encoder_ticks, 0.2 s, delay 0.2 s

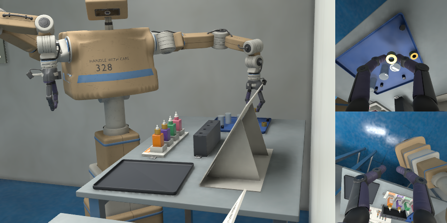R joints 140 54 -123 139 -75 25 14, 268 -324 1072, 0 0 -100, -92 40 0, 23, tips 0 -20 146, 0 20 146. L joints 109 85 -121 75 -78 5 -85, 262 642 926, 1 0 -100, 97 25 1, 18, tips 0 18 145, 0 -16 146. Torso joints 556. Base. Camera 1822 -567 1357, -88 41 -21, 43 90 -5
3643,2662,652,3630,1190,2331,2204,23,0,-20,146,0,20,146,3291,3017,670,2900,1163,2100,1076,18,0,18,145,0,-16,146,556,0,0,2048

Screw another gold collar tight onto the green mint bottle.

3643,2662,652,3629,1190,2331,2204,23,0,-20,146,0,20,146,3392,2996,660,3142,1078,2074,1431,3,0,4,140,0,4,137,556,0,0,2048
